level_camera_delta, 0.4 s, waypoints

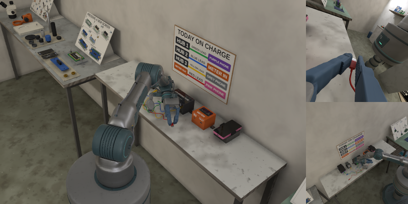R 112 1115 1320, 11 44 -89, -97 -13 -19, 14. Base. Camera 2024, 1 59 80, 100 -1 0

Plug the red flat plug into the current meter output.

R500496501499500501493 B500500500
